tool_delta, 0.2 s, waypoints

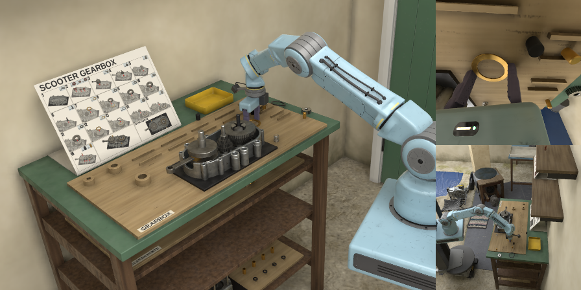R 70 823 1607, -1 100 0, 53 0 85, 59. Camera 847, -4 50 87, 100 8 0

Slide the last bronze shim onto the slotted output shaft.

R500498498500501500491
